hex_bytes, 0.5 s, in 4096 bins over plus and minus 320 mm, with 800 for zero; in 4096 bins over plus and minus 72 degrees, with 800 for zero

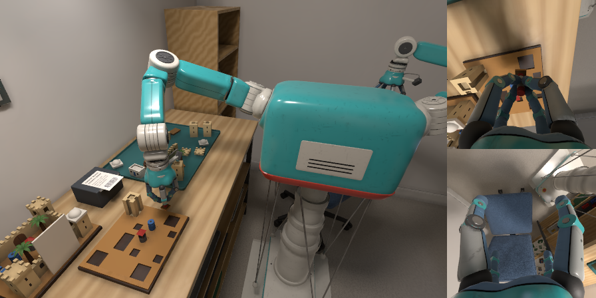R 678 371 956, 0 100 0, -96 0 27, 126, tips 0 -73 123, 72 0 123, 0 72 123, -72 0 123. L -171 518 523, 1 100 0, 96 -1 28, 7, tips 0 9 122, 11 0 122, 0 -11 123, -9 0 123. Base. Camera 632, 1 54 84, 100 -1 0

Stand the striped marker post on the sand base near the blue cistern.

8028007FF8008008000008008008008008008008008008008008008006AE8249088018086D2FFF800800800800800800800800800800800800800800800
